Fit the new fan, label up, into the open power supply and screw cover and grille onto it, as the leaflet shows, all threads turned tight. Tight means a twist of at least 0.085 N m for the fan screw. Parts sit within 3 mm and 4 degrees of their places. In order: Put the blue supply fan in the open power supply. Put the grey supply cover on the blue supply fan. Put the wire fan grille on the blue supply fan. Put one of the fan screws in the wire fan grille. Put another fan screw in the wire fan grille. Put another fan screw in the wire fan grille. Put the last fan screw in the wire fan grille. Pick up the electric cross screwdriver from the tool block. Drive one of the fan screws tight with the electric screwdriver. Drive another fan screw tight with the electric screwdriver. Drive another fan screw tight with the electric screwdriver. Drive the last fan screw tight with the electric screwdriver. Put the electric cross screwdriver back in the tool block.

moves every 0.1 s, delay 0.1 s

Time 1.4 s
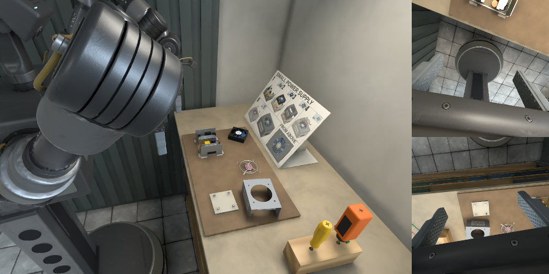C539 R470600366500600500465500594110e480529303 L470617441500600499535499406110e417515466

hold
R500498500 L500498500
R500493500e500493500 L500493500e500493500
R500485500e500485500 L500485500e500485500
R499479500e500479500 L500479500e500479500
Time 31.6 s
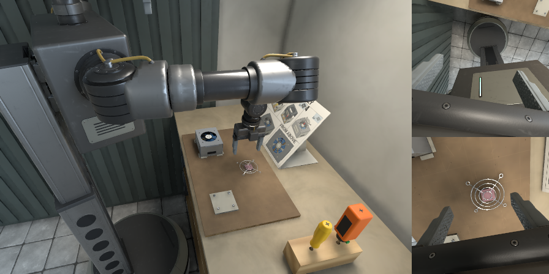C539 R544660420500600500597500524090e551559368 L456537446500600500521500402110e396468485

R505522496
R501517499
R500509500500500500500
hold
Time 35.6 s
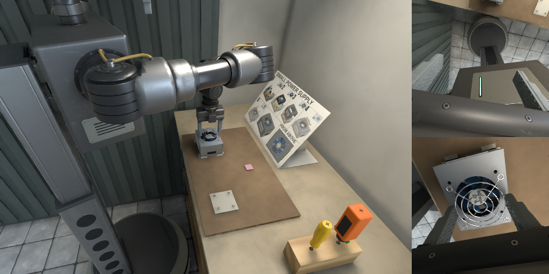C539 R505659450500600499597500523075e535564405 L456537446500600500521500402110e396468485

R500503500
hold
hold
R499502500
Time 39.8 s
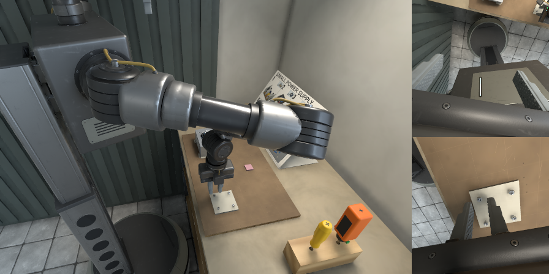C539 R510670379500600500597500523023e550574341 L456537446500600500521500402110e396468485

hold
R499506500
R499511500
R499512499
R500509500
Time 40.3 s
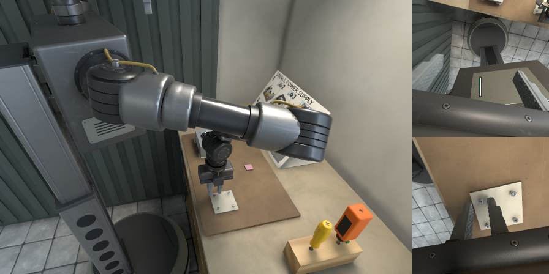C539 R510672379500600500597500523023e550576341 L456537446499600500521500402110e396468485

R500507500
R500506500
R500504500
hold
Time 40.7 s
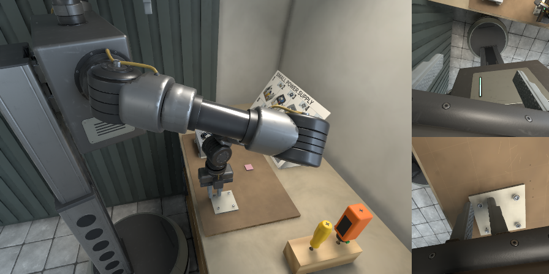C539 R510676379500600500597500523023e549579340 L456537446499600500521500402110e396468485

hold
hold
R499500500500500500484
hold
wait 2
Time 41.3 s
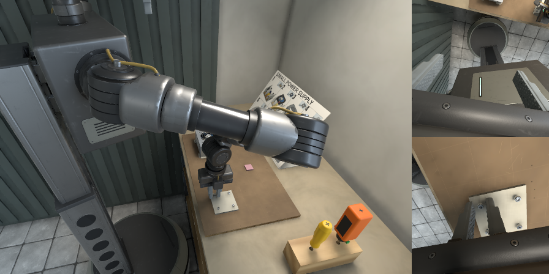C539 R510676379500600500597500523012e549580341 L456537446499600500521500402110e396468485

hold
hold
R500494500500500500497
R500484500
R500476504
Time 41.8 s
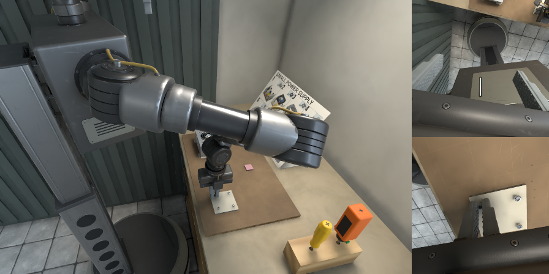C539 R510675379500600500597500523008e549579341 L456537446499600500521500402110e396468485

R498471510e505476520
R495471522e506474536
R493474536e504476551
R492479546e499480559
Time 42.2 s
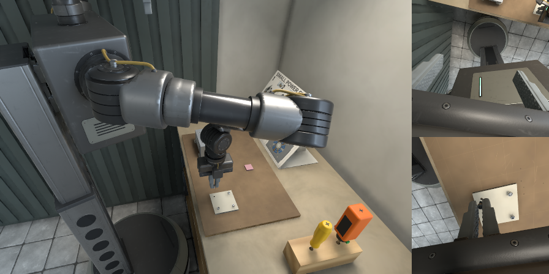C539 R509664383500600500597500523008e552570348 L456537446499600500521500402110e396468485

R491481550
R490484550
R490487551
R490492551
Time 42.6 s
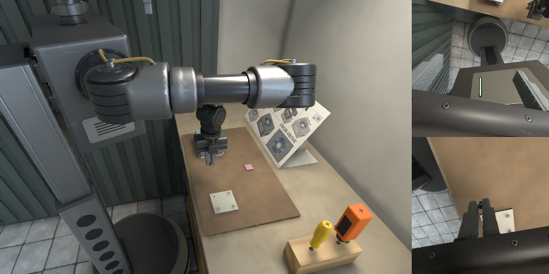C539 R505656403500600500597500523008e550562372 L456537446499600500521500402110e396468485

R490496551
R491498549e484496541
R491500545e484497537
R493501537
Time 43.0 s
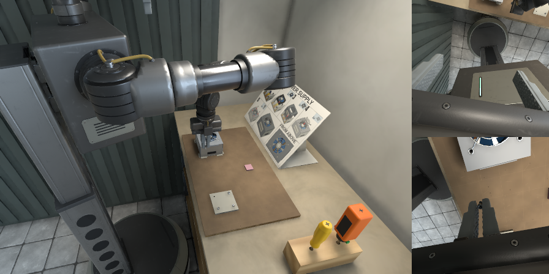C539 R501654424500600499597500523008e544560391 L456537446499600500521500402110e396468485

R494501528
R497500519
R498500511
R499500507
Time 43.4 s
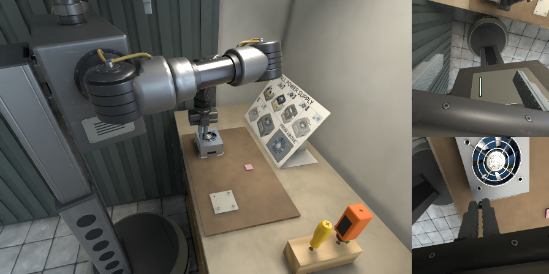C539 R498654437500600499597500523008e539560401 L456537446499600500521500402110e396468485

R499500505
R499500504
hold
R500500500
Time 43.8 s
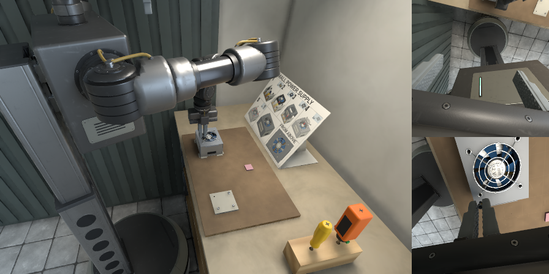C539 R498654439500600500597500523008e538560402 L456537446499600500521500402110e396468485

hold
hold
R500505500
R500511501
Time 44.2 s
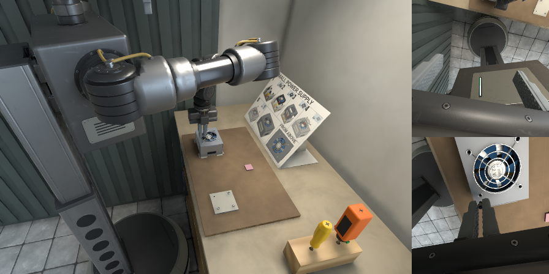C539 R498654439500600500597500523008e538560402 L456537446499600500521500402110e396468485

R500512501
R500511501
R500508500
R500505500
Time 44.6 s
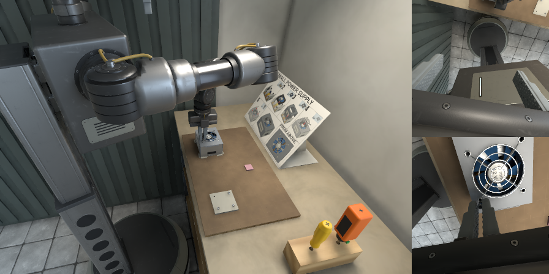C539 R498659440500600500597500523008e537563403 L456537446499600500521500402110e396468485

R500503500
R500503500
hold
hold
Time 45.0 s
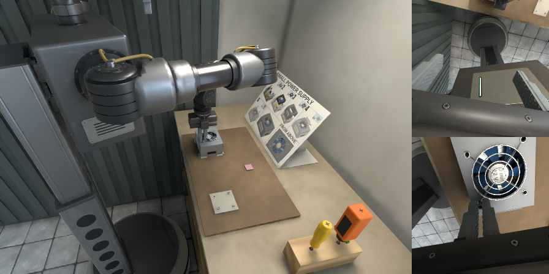C539 R498660440500600500597500523008e537565403 L456537446500600500521500402110e396468485

hold
R500501499
R499500499
hold
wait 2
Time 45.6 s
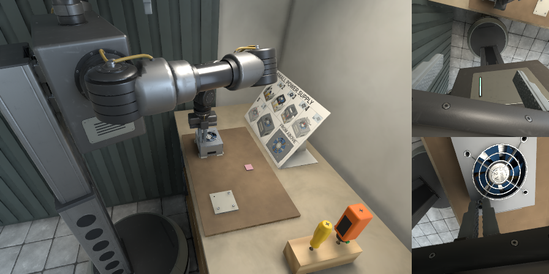C539 R497660440500600500597500523008e537565403 L456537446499600500521500402110e396468485

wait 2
R500501500
hold
R500500501
hold
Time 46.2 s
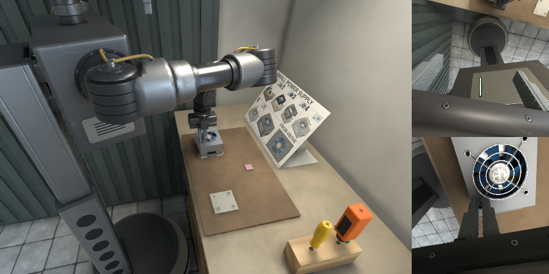C539 R497660440500600500597500523008e537565403 L456537446499600500521500402110e396468485

R499500500
R499500499
hold
R501500499
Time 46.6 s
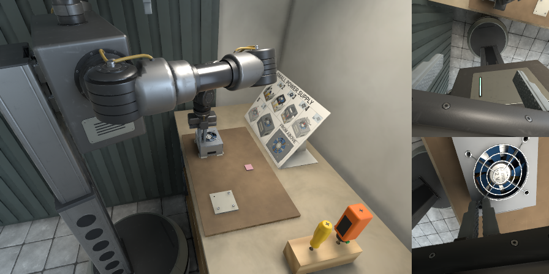C539 R497660440500600500597500523008e537565403 L456537446499600500521500402110e396468485

hold
hold
R500500501
hold
R499501500
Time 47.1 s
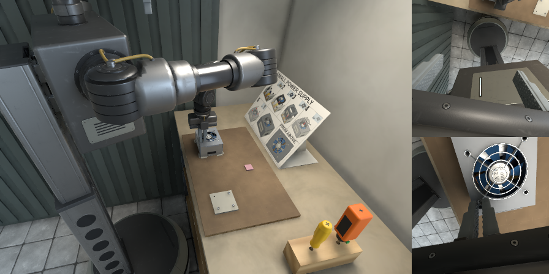C539 R497660440500600500597500523008e537565403 L456537446499600500521500402110e396468485

hold
hold
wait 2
R501500501
R501501501
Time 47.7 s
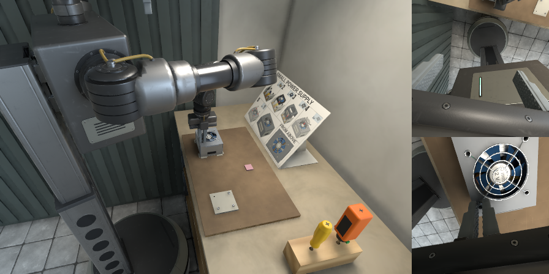C539 R497661440500600500597500523008e537565403 L456537446499600500521500402110e396468485

R500502500
R500503500
R500502500
R500501500
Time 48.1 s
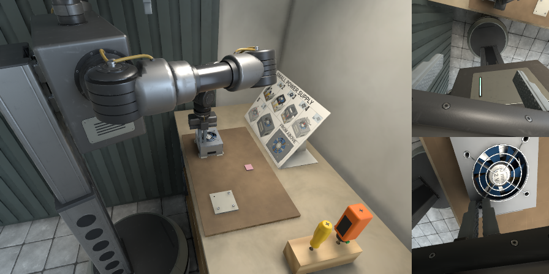C539 R497661440500600500597500523008e537566403 L456537446499600500521500402110e396468485

hold
hold
R500501500500500500514
hold
hold
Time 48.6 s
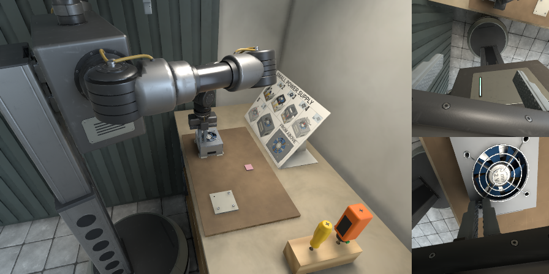C539 R497661440500600500597500523017e537566403 L456537446499600500521500402110e396468485

hold
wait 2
R501492498
R502484495
R506484486
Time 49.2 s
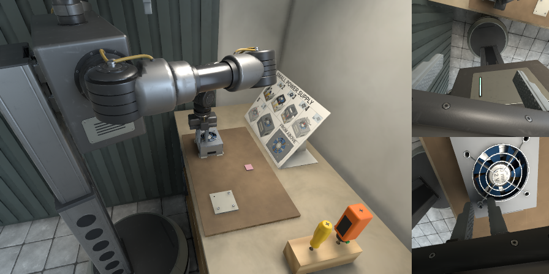C539 R498661440500600500597500523022e537565403 L456537446499600500521500402110e396468485

R510490474
R516497463
R519503455
R521506451e519499453
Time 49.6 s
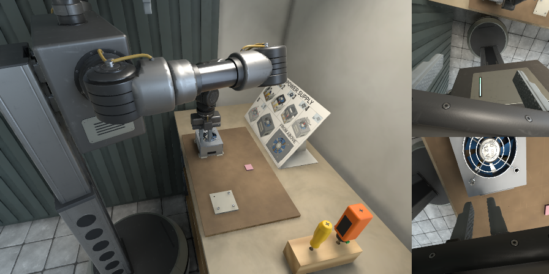C539 R502656430500600500597500523022e543561393 L456537446500600500521500402110e396468485

R521506450e516500450
R521505450
R520505451
R521505451
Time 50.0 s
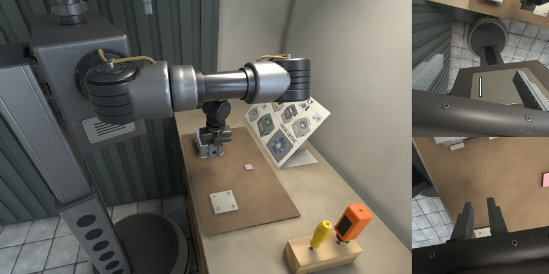C539 R511658409500600500597500523022e550562372 L456537446499600500521500402110e396468485

R520506452
R519511456
R516516462
R512523473e496512467
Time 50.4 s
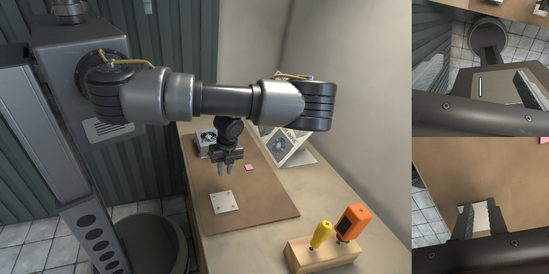C539 R520661390500600500597500523022e552564347 L456537446500600500521500402110e396468485

R506526485
R503525494
R501521499
R500515500
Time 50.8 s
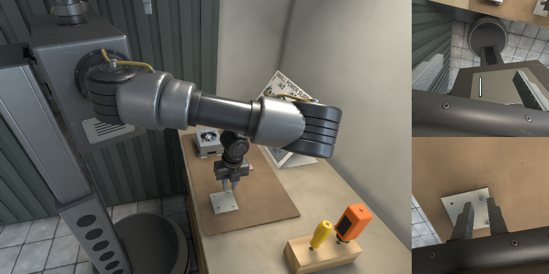C539 R523671382500600500597500523022e550570337 L456537446500600500521500402110e396468485

R500509500
R500504500
hold
hold
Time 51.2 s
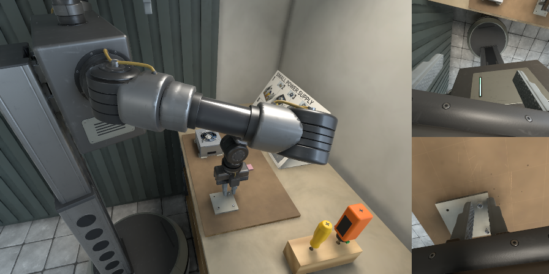C539 R523676382500600500597500523022e550574337 L456537446499600500521500402110e396468485

hold
R500500500500500500485
hold
hold
hold
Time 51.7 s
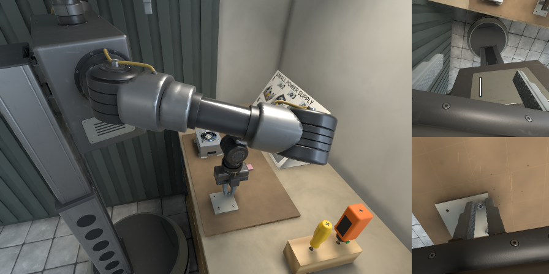C539 R523676382500600500597500523011e550574337 L456537446499600500521500402110e396468485

hold
hold
R500494500500500500497
R500484500
R499474505
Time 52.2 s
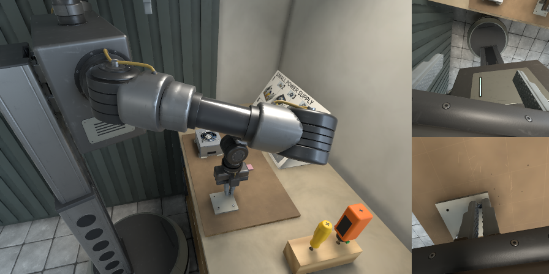C539 R523675382500600500597500523008e550573337 L456537446499600500521500402110e396468485

R497469514
R496472527
R494477542e505482548
R493482550e503484556
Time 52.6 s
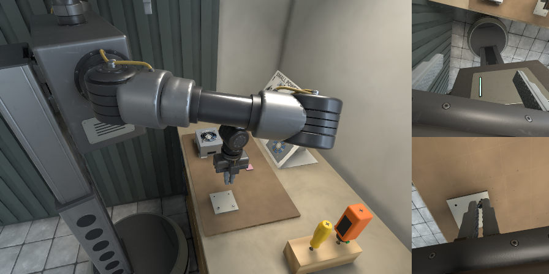C539 R522664387500600500597500523008e552566343 L456537446499600500521500402110e396468485

R492484554e499488557
R492486555e495490556
R492487554e492490553
R492489554e490492550
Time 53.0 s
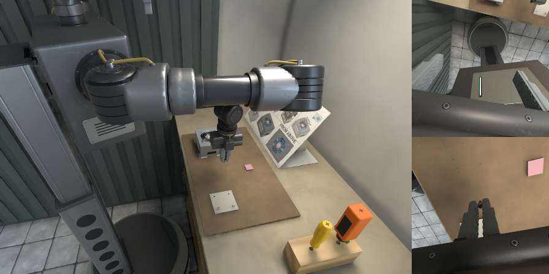C539 R519657409500600500597500523008e551560366 L456537446499600500521500402110e396468485

R491493555e487496549
R492497555e484497548
R492498556e481500547
R492499554e480501544
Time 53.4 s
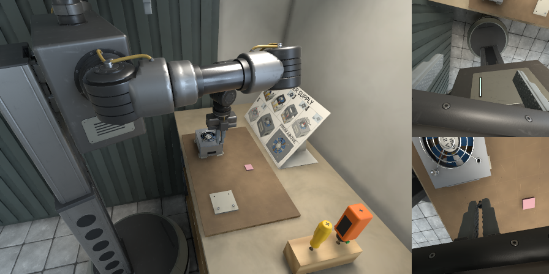C539 R515654432500600499597500523008e545558387 L456537446499600500521500402110e396468485

R492501549
R494502542
R496501533 L500499499
R497500523
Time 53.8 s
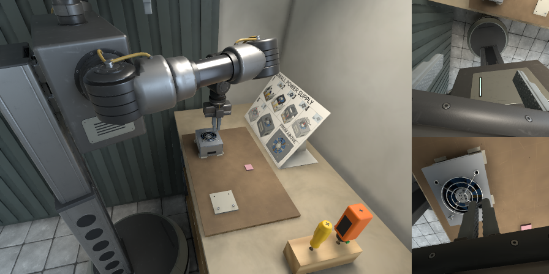C539 R512654453500600499597500523008e536559404 L456537446499600500521500402110e396468485

R498500513
R499500507
R499500505
R500500504
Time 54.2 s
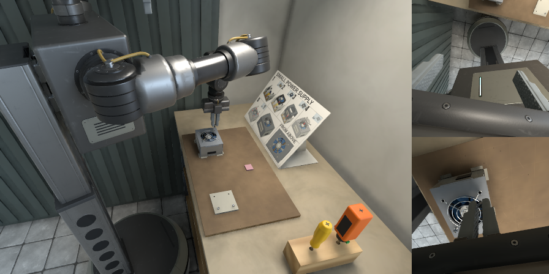C539 R511654460500600499597500523008e532559410 L456537446499600500521500402110e396468485

hold
hold
hold
hold
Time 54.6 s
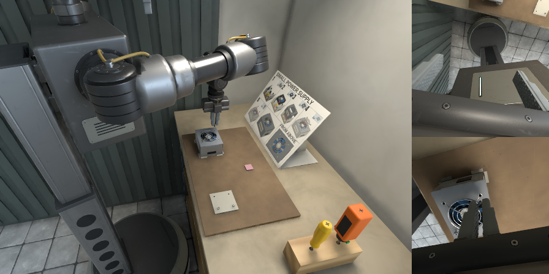C539 R511654461500600500597500523008e532559410 L456537446499600500521500402110e396468485

R500505500
R500510500
R500512500
R500510500
R499508500
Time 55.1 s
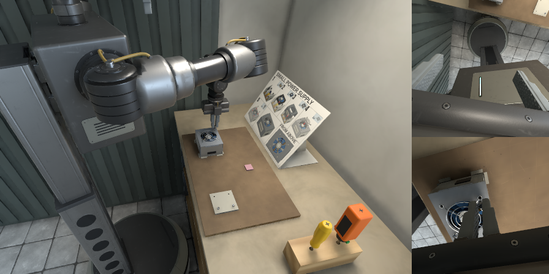C539 R511657461500600500597500523008e532562411 L456537446499600500521500402110e396468485

R499505500
R500503500
R500502500
hold
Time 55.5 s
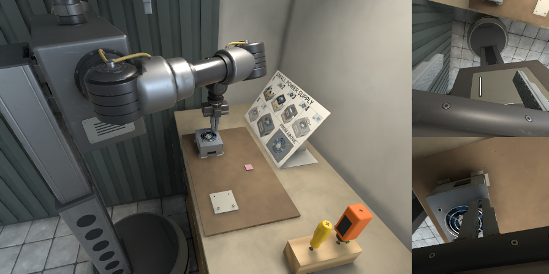C539 R511660461500600500597500523008e531564411 L456537446499600500521500402110e396468485

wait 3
R500500500
R500501500
R500502500
R500503500
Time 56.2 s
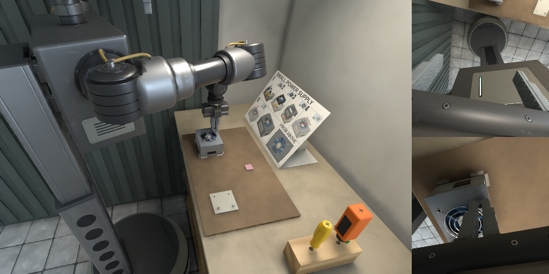C539 R511661461500600500597500523008e531564411 L456537446499600500521500402110e396468485

R500503500
hold
hold
R500501500500500500514
hold
